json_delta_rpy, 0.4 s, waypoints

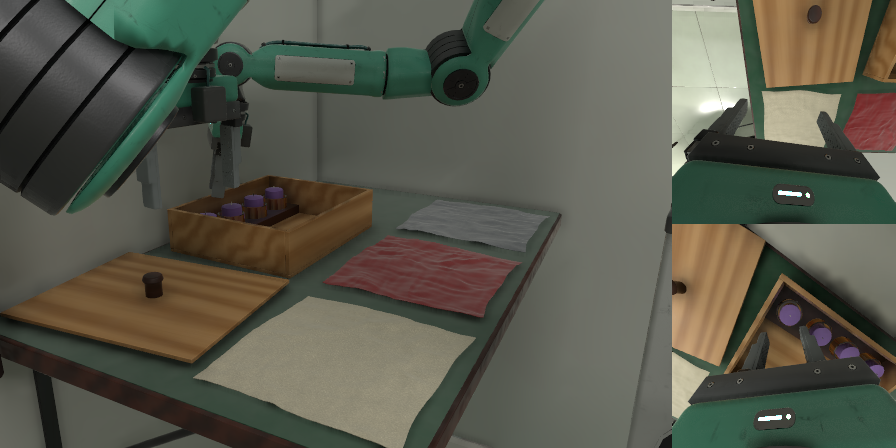R 631 -40 117, 12 13 -98, 76 -65 1, 46. L 403 217 204, 0 0 -100, -4 -100 0, 104. Base. Camera -95 666 371, 53 -79 -31, -83 -56 1

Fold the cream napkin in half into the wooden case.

{"right": {"position": {"x": -57.0, "y": 13.1, "z": 5.6}, "rotation": {"roll": -1.7, "pitch": 1.0, "yaw": 7.9}}, "left": {"position": {"x": -20.8, "y": 1.8, "z": -15.9}, "rotation": {"roll": -0.1, "pitch": 0.1, "yaw": -14.0}, "grip": 0.86}, "base": {"forward": 0.1, "left": 0.2, "turn_left": 0.0}}
